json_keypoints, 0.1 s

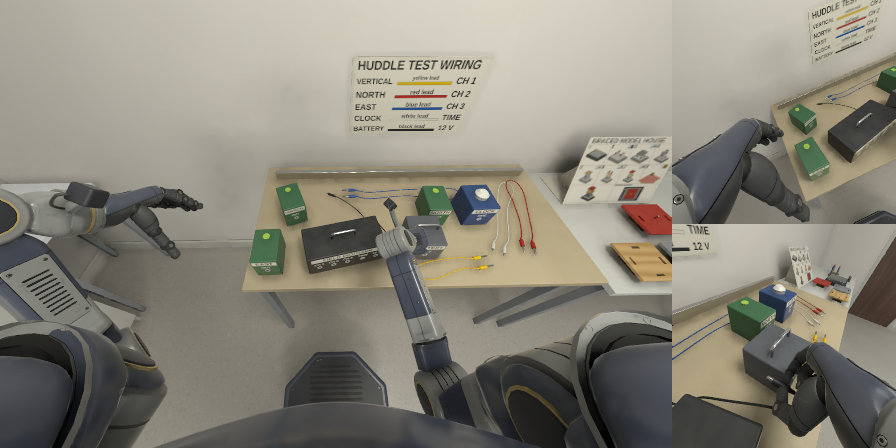R 492 -230 138, 42 9 -90, 20 -98 0, 0, tips 19 35 106, 19 56 108, 6 45 63, -10 43 56, -22 42 51. L 372 303 389, 0 -34 -94, -100 1 0, 96, tips 15 12 123, 21 -106 124, 4 -106 125, -13 -107 122, -28 -104 102. Base. Camera 106 0 766, 58 -1 -81, -2 -100 0
{"right": {"points": [441.3, -240.7, 246.5, 489.8, -220.4, 138.2, 493.8, -240.1, 138.2], "thumb": [18.7, 35.4, 106.1], "index": [18.6, 55.5, 108.0], "middle": [6.4, 45.4, 62.8], "ring": [-10.1, 43.1, 56.2], "little": [-22.2, 42.2, 51.1]}, "left": {"points": [372.4, 343.8, 502.2, 314.4, 303.4, 389.2, 430.4, 302.8, 389.4], "thumb": [15.1, 12.0, 123.1], "index": [21.1, -105.7, 124.2], "middle": [4.0, -106.2, 125.3], "ring": [-12.5, -106.9, 121.5], "little": [-28.1, -104.4, 102.2]}, "base": [0.0, 0.0, 0.000]}

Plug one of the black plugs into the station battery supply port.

{"right": {"points": [386.2, -249.9, 246.4, 434.9, -233.0, 137.6, 437.6, -252.9, 137.5], "thumb": [20.5, 52.2, 96.1], "index": [22.2, 39.0, 96.6], "middle": [6.4, 45.4, 62.9], "ring": [-10.2, 43.1, 56.2], "little": [-21.9, 42.1, 50.4]}, "left": {"points": [372.3, 343.6, 502.3, 314.4, 303.2, 389.2, 430.4, 302.5, 389.6]}, "base": [-0.1, -0.1, 0.000]}
